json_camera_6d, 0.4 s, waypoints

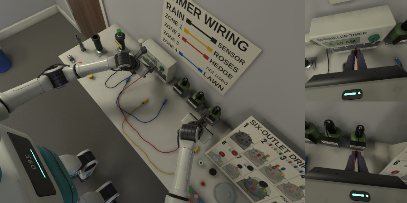R 245 105 845, 44 -3 90, 66 69 -30, 11. L -15 -179 971, 43 -2 90, 66 69 -30, 12. Base. Camera 875, 2 -42 -91
{"right": {"position": [0.245, 0.105, 0.845], "rotation": [0.604, -0.728, -0.324, 0.662, 0.685, -0.303], "gripper": 0.011}, "left": {"position": [-0.015, -0.179, 0.971], "rotation": [0.617, -0.725, -0.306, 0.661, 0.688, -0.298], "gripper": 0.012}, "base": [0.000, 0.000, 0.000]}

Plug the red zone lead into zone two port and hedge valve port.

{"right": {"position": [0.256, 0.096, 0.849], "rotation": [0.610, -0.721, -0.329, 0.655, 0.692, -0.302], "gripper": 0.000}, "left": {"position": [-0.005, -0.187, 0.974], "rotation": [0.612, -0.727, -0.312, 0.661, 0.686, -0.303], "gripper": 0.000}, "base": [0.000, 0.000, 0.000]}
